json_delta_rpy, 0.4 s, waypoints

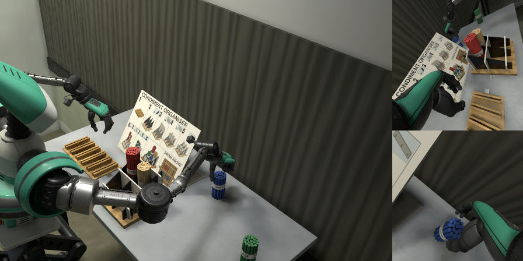R 683 -278 118, 1 1 -100, 100 9 1, 68, tips 15 5 124, 24 89 126, 6 88 126, -10 40 66, -22 39 60. L 415 173 203, -1 -1 -100, -65 76 0, 26, tips 15 -27 124, 24 -67 125, 6 -67 125, -10 -40 66, -22 -39 60. Base. Camera -255 -1146 1194, 56 61 -56, 75 -66 4

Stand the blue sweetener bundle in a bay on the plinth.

{"right": {"position": {"x": 0.3, "y": 0.7, "z": -10.4}, "rotation": {"roll": 0.0, "pitch": -0.1, "yaw": 0.0}, "grip": 0.59, "thumb": {"thumb_x": 0.0, "thumb_y": 6.0, "thumb_z": 0.0}, "index": {"index_x": 0.0, "index_y": -6.0, "index_z": 0.0}, "middle": {"middle_x": 0.0, "middle_y": -7.5, "middle_z": 0.0}, "ring": {"ring_x": -0.1, "ring_y": 0.0, "ring_z": -0.6}, "little": {"little_x": 0.2, "little_y": -0.1, "little_z": -0.5}}, "left": {"position": {"x": -0.1, "y": 0.0, "z": 0.1}, "thumb": {"thumb_x": 0.1, "thumb_y": 0.2, "thumb_z": 0.0}, "middle": {"middle_x": -0.1, "middle_y": 0.1, "middle_z": -0.1}, "ring": {"ring_x": 0.0, "ring_y": 0.0, "ring_z": -0.4}, "little": {"little_x": 0.6, "little_y": -0.2, "little_z": -0.6}}}
